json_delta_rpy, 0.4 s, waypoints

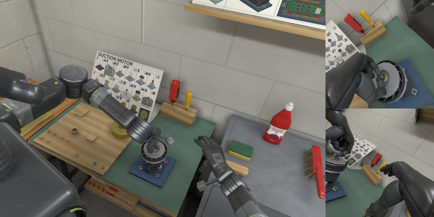R 554 -190 153, 34 55 -76, 50 58 64, 96, tips 15 -12 123, 21 106 124, 4 106 125, -13 107 122, -28 104 102. L 476 -17 131, 0 1 -100, -96 -29 0, 4, tips 17 -32 106, 18 -59 108, 6 -44 74, -10 -40 66, -21 -39 60. Base. Camera -24 -387 868, 63 43 -64, 61 -79 7

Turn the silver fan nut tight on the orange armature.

{"right": {"position": {"x": 0.1, "y": 0.6, "z": -0.3}, "rotation": {"roll": -0.2, "pitch": 0.1, "yaw": 0.9}, "thumb": {"thumb_x": 0.0, "thumb_y": 0.1, "thumb_z": 0.0}, "ring": {"ring_x": 0.0, "ring_y": -0.1, "ring_z": 0.0}}, "left": {"position": {"x": 1.6, "y": -0.6, "z": 0.5}, "rotation": {"roll": -0.4, "pitch": 0.0, "yaw": -51.3}, "grip": 0.00, "thumb": {"thumb_x": 0.7, "thumb_y": -8.6, "thumb_z": -3.7}, "index": {"index_x": 1.4, "index_y": 7.1, "index_z": -3.6}, "middle": {"middle_x": 0.0, "middle_y": -0.1, "middle_z": -4.8}, "ring": {"ring_x": 0.0, "ring_y": 0.1, "ring_z": -4.7}, "little": {"little_x": 1.0, "little_y": -0.5, "little_z": -4.3}}, "base": {"forward": -0.1, "left": 0.1, "turn_left": 0.0}}
